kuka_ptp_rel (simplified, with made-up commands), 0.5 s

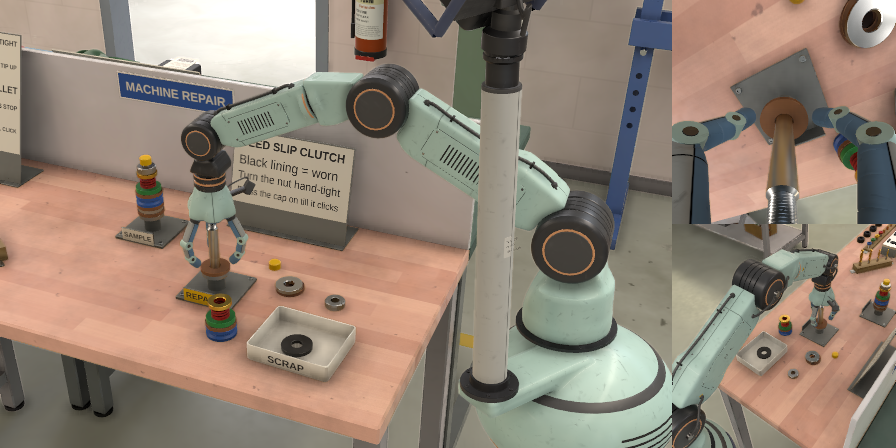R joints -37 52 60 -4 64 -122, 515 399 87, 1 1 -100, -95 32 -1, 64, tips 0 -40 147, 35 20 147, -35 20 147. Torso joints 308. Base. Camera -838 962 1000, 73 -46 -50, -52 -85 1

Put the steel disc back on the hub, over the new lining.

PTP_REL {A1 -0.25, A2 -3.11, A3 -2.62, A4 0.12, A5 5.72, A6 -0.12}
GRIP(64.3)
